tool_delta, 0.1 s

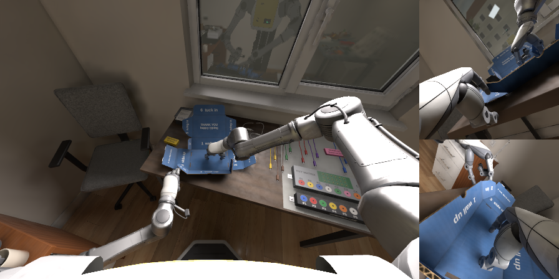R 27 689 461, -1 99 16, -100 -1 3, 41, tips 12 11 134, 15 88 135, 7 47 77, -11 44 68. L -158 678 342, 0 75 66, 0 66 -75, 29, tips 13 -19 134, 16 -82 136, 7 -47 80, -11 -44 71. Base. Head 0 49. Camera 707, 0 75 66, 100 0 0

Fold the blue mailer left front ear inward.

R503498511500501500498t500502500i502499500m500500501 L506484501500500500500t500499500i500501500m500500500r500500500 B500500500 E500500
